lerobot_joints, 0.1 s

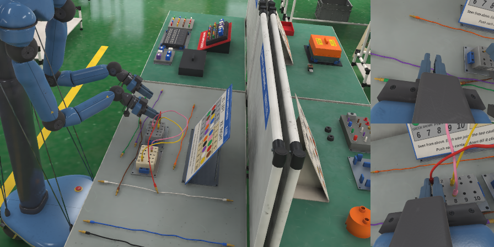R joints -46 7 95 -48 -60 55, 551 73 88, 88 0 -47, 0 -100 0, 8. L joints 8 -21 128 8 -53 -10, 481 249 99, 82 0 -58, 0 -100 0, 12. Torso joints 657. Base. Camera 805 -1577 1189, -6 83 -56, 99 11 6
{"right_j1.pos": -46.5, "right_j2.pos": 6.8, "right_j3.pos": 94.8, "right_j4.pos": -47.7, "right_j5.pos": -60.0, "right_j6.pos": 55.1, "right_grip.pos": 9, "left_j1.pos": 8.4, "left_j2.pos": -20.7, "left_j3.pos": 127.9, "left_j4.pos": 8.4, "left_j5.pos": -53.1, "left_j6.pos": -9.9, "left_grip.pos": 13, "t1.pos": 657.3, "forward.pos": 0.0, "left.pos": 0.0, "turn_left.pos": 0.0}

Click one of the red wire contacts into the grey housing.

{"right_j1.pos": -46.5, "right_j2.pos": 6.7, "right_j3.pos": 93.0, "right_j4.pos": -48.5, "right_j5.pos": -58.8, "right_j6.pos": 56.6, "right_grip.pos": 1, "left_j1.pos": 8.4, "left_j2.pos": -20.6, "left_j3.pos": 127.8, "left_j4.pos": 8.4, "left_j5.pos": -53.1, "left_j6.pos": -9.9, "left_grip.pos": 13, "t1.pos": 657.3, "forward.pos": 0.0, "left.pos": 0.2, "turn_left.pos": 0.0}
